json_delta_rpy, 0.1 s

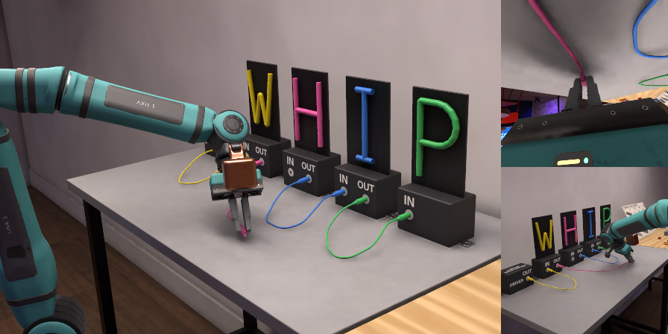R 483 -205 26, -9 -62 -78, 99 -15 0, 11. Camera 108 -1462 579, 29 91 -30, 94 -32 -6

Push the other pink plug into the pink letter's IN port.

{"arm": {"position": {"x": 4.2, "y": 6.2, "z": 7.6}, "rotation": {"roll": 0.0, "pitch": 0.0, "yaw": 3.6}, "grip": 0.00}}
